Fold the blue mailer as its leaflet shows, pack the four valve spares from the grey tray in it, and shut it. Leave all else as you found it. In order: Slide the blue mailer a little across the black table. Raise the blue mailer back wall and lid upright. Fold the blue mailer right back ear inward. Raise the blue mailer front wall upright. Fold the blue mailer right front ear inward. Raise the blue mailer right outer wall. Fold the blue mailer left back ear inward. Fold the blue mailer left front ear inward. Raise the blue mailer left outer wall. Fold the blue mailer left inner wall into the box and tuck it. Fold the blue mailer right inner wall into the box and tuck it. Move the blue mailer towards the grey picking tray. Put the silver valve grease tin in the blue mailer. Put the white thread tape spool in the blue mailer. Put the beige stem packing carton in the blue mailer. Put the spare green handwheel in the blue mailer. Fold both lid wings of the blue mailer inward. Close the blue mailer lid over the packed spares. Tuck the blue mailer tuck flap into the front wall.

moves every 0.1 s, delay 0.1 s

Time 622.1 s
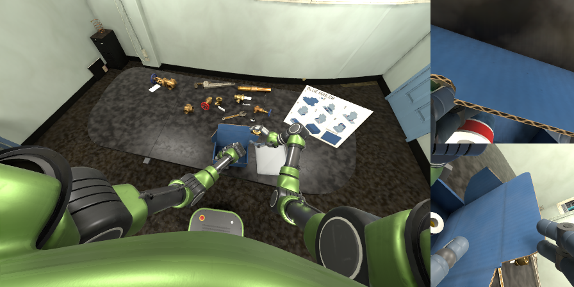C559 R556671368414527544497413549067t500457645i512542647m488542647e571646272 L518728356505596526401507491035t500526645i512474647m488475647e476644283

R491479522 Lt500502501m500499499
hold
Lt500503501
R499498501 L498510497t500503502
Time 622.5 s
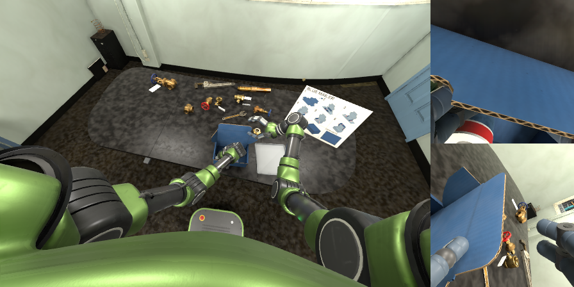C559 R553663377414526544498413548067t500457645i512542647m488542647e572643280 L518728356504596526401507491034t500525644i512474646m488474647e477643284

Lt500503502
L498510497
Lt500499501i500503500m500503500
Lt500496499i500505499m500505499
hold
R499500501 Lt500496500
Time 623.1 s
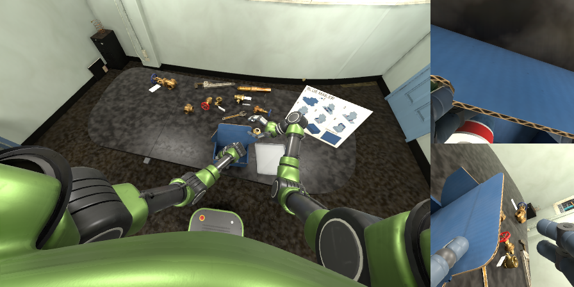C559 R553662377414526544498412548067t500457645i512542647m488542647e572643280 L518728356504596526401507491034t500526644i512474646m488476646e478643285

Lm500501500
hold
hold
R494510501
R488520503
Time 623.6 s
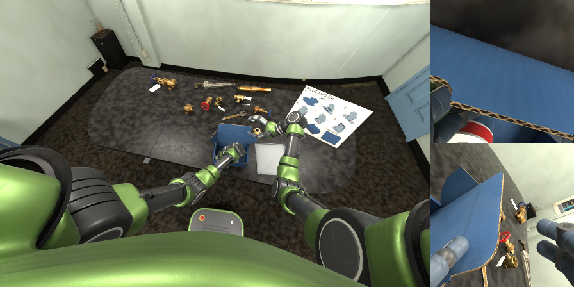C559 R553662377414526544498412548067t500457645i512542647m488542647e572643280 L518728356504596526401507491032t500525644i512474646m488479646e477643285

R486527504
R488528504
R492527503 Lt500497500i500504500m500499500
R496525502501500499500
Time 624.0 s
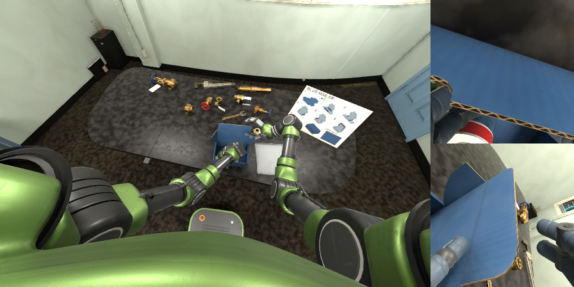C559 R549669378414526544498412548067t500457645i512542647m488542647e571643280 L518728356504596526401507491032t500525644i512474646m488479646e477643285

R500518501508498496500
R502511500516495492500
R503506496522494489500
R503504492524493487500 Li500505500m500501500
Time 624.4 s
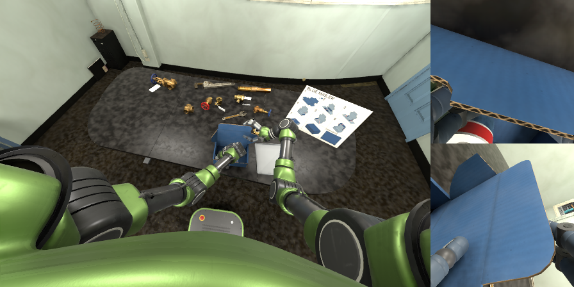C559 R549676379414526544493408539067t500457645i512542647m488542647e570644278 L518728356505596526401507491032t500525644i512474646m488478646e477643284

R502503489525493487500 Lt500496500
R502504487526492486500
R502506486526492486500t500499500i500498500
R502509486527492486500
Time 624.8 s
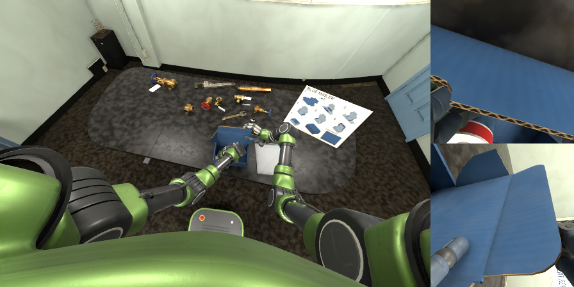C559 R549677376414526544477403512069t500458645i512545647m488542647e567648270 L518728356505596526401507491032t500525644i512474646m488479646e478643285

R501512486527492486500i500495500
R500515486527493486500 Lt500497501i500504500
R499517486527493486500t500497500i500492499 Lm500499500
R498519486527493486500t500496500i500490499 Lt500498501
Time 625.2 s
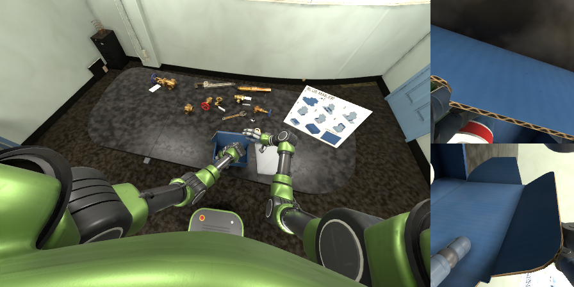C559 R550680372414526544465407486068t500460645i512548647m488542647e565650263 L518728357505596526401507491032t500525644i512474646m488479646e478643285

R497519487528492486500t500495500i500488499
R497518489526493486500i500488500 Li500503500
R498513493519495490500t500495501i500488500 Lt500499501m500499500
R499508496t500494501
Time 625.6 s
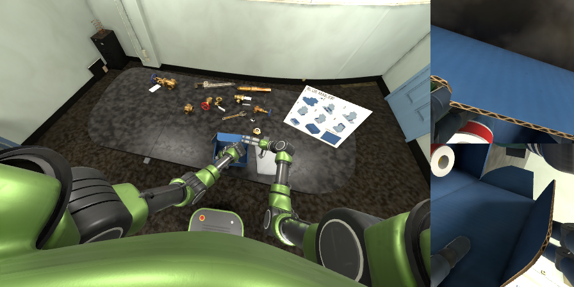C559 R549685367414526544455421458066t500459645i512544646m488542647e563652254 L518728357505596526401507491032t500525644i512474646m488478646e478643285

hold
Rt500494500
hold
R500501501501500499500
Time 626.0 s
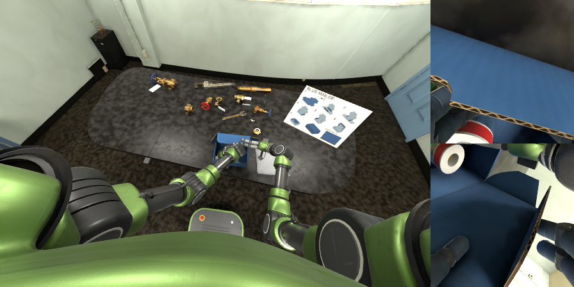C559 R549687366414526544452428450067t500457646i512540646m488542647e562652251 L518728357505596526401507491033t500525644i512474646m488477646e478643285

Ri500495500
hold
Rt500500499i500496500m500497500
R500502501503499499500t500511500i500499500m500488500
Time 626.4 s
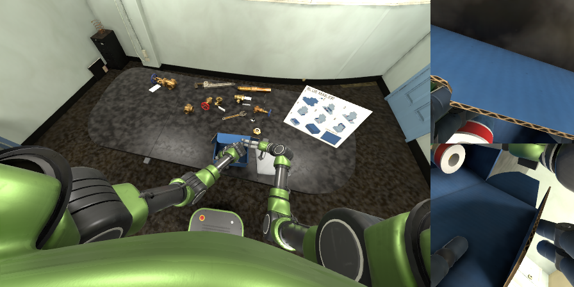C559 R549687366414526544452428450067t500457646i512540647m488542647e562652251 L518728357505596526401507491033t500525644i512474646m488477646e478643285

R501504502505499498500
R501505502506498497500t500512500i500499500m500488500
R501506501506498497500t500512500i500499500m500489500
R501506501507498496500t500508498i500491500m500494499
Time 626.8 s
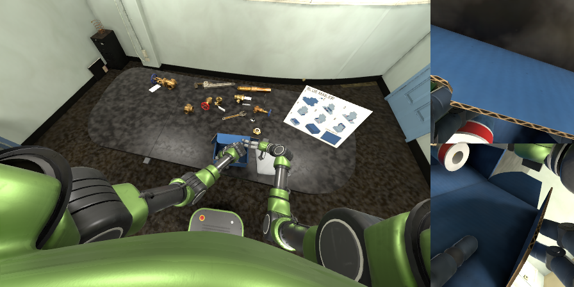C559 R549688366414526544451432446052t500468646i512543647m488531647e561652251 L518728357504596526401507491033t500525644i512474646m488477646e478643285

R501507500507498496500t500517494i500481498m500485496
R502507501507498496500t500524489i500473495m500477492
R502507501508498496500t500520491
R503506501508498496500t500518492i500476493m500475492
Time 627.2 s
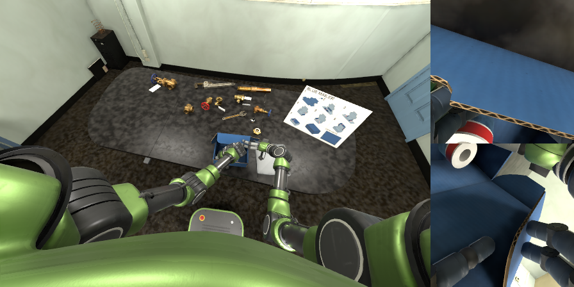C559 R550689367414526545450439439011t500492637i512523644m488518643e562652250 L518728357505596526401507491033t500525644i512474646m488477646e478643285

R502506501508497496500t500508499i500486497m500483496
R502506501508497496500t500481510i500506505m500509505
R502506501509497495500t500475510i500510506m500512505
R501506502509497495500t500474509i500512505m500513504
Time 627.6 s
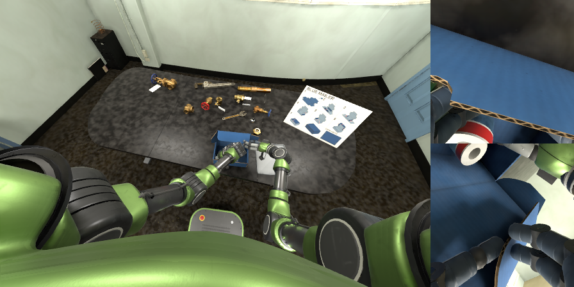C559 R550691367414526544449448431020t500483644i512520646m488520646e561652250 L518728357504596526401507491033t500525644i512474646m488477646e478643285

R501505502509497495500t500491502i500504501m500509502
Rt500501500
R502502500504499498500m500501500
R513498495t500503499i500499499m500497499
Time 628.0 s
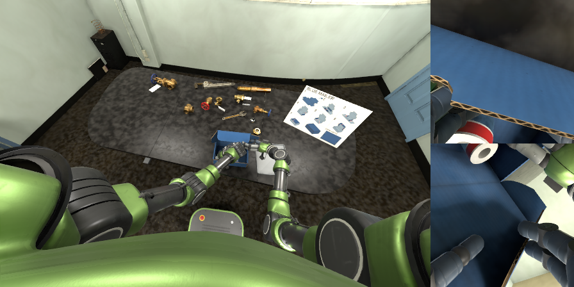C559 R551692367414526544449456426036t500474646i512524647m488530648e562652250 L518728356504596526401507491033t500525644i512474646m488477646e478643285

R528494489m500495499
R544492484m500493499
R554492483499501500500m500492499
R552496488493503502500
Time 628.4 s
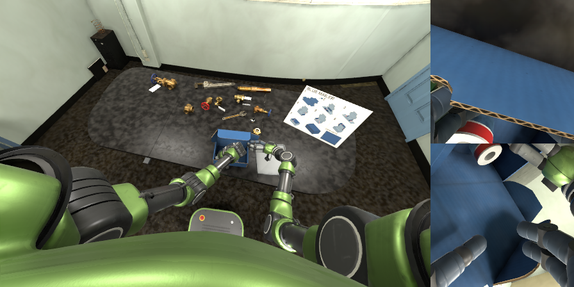C559 R562690363414526544448456426031t500476645i512523646m488525647e563652250 L518728356504596526401507491033t500525644i512474646m488477646e478643285

R545500495486505503500
R534504504477508505500
R526507510471510506500
R521508514467511507500
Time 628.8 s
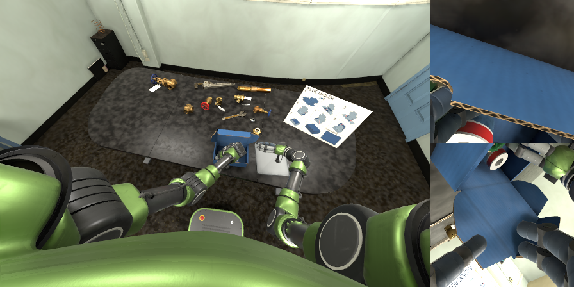C559 R575691363416531545446440441030t500476645i512523646m488523647e567651255 L518728356504596526401507491033t500525644i512474646m488477646e477643285

R519509516465512507500
R518508517465512507500
R517508517464512507500
R517508517464512507500
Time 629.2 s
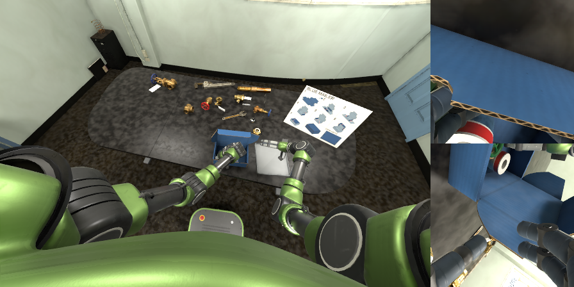C559 R580694367418539542447421470030t500476645i512523646m488523647e572649263 L518728356504596526401507491033t500525644i512474646m488477646e477643285

R516509518465512506500
R510510527471510505500
R501511536478508504500
R496509532
